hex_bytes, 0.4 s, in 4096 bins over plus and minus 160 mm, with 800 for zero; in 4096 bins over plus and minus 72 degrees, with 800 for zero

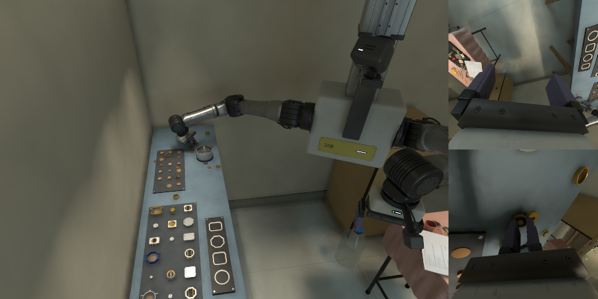R -190 889 1254, 40 88 25, 64 -46 61, 15. L 359 528 394, 0 100 0, -93 0 36, 94. Camera 914, -1 60 80, 100 1 0

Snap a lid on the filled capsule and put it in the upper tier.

8037E7830800800800ECF800800800800800800000
